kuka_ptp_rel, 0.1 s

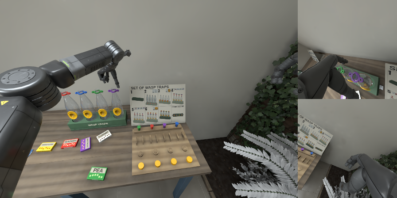R joints 125 79 -78 102 89 -101 26, 378 -441 481, 0 0 -100, 100 -8 0, 52, tips 15 13 124, 24 80 125, 7 80 125, -10 40 66, -21 39 59. L joints 106 18 -98 53 67 -93 85, 654 227 340, 0 -1 -100, -59 -81 1, 96, tips 15 13 123, 23 -102 126, 6 -107 125, -10 -40 66, -21 -39 60. Torso joints 355. Base. Head 0 36. Camera 83 -2 642, 80 0 -59, 0 -100 0

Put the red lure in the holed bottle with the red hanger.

R: GRIP(51.7)
L: PTP_REL {A1 0.52, A2 -0.71, A3 0.51, A4 1.63, A5 0.22, A6 -1.41, A7 1.33}
L: GRIP(83.8)
L: SET_thumb({thumb_x 0.9, thumb_y -4.9, thumb_z 0.0})
L: SET_index({index_x -0.9, index_y 5.1, index_z 0.0})
L: SET_middle({middle_x 0.0, middle_y 5.8, middle_z 1.0})
